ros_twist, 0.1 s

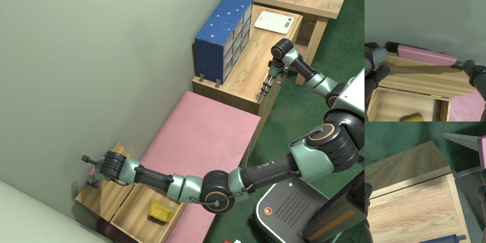R 476 -199 130, 0 0 -100, 0 100 0, 126, tips 0 -75 146, 12 74 147, -12 74 147. L 635 697 324, 60 18 -78, 39 -92 9, 91, tips 0 56 147, 12 -53 147, -12 -52 147. Base. Camera 56 678 1246, 45 -31 -84, -69 -71 -11

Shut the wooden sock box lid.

right_twist: {linear: {x: 0.000, y: 0.000, z: 0.000}, angular: {x: 0.00, y: 0.00, z: 0.00}}
right_gripper: {position: 0.126}
right_thumb: {thumb_x: 0.000, thumb_y: 0.000, thumb_z: 0.000}
right_index: {index_x: 0.000, index_y: 0.000, index_z: 0.000}
right_middle: {middle_x: 0.000, middle_y: 0.000, middle_z: 0.000}
left_twist: {linear: {x: 0.019, y: -0.003, z: 0.001}, angular: {x: 0.00, y: 0.00, z: 0.00}}
left_gripper: {position: 0.089}
left_thumb: {thumb_x: 0.000, thumb_y: 0.058, thumb_z: -0.006}
left_index: {index_x: 0.000, index_y: -0.061, index_z: 0.003}
left_middle: {middle_x: 0.000, middle_y: -0.070, middle_z: 0.003}
cmd_vel: {linear: {x: 0.000, y: 0.000}, angular: {z: 0.00}}
